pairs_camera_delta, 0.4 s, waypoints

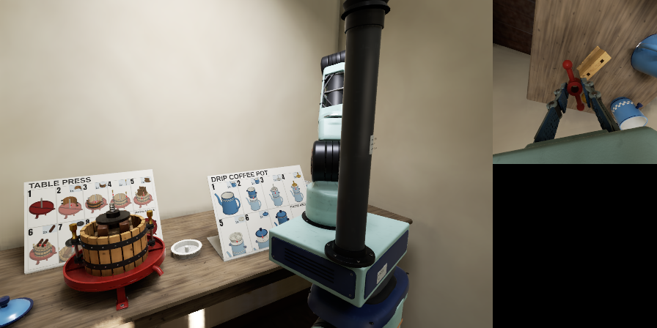R 500 114 1167, 11 93 35, -89 -6 45, 31. Base. Camera 481, -1 -98 -19

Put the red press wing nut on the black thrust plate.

position x=-135 y=-37 z=+45 rotation rx=+3.4 ry=-20.3 rz=-6.8 grip=-31 | base forward=+0 left=+0 turn_left=+0.0
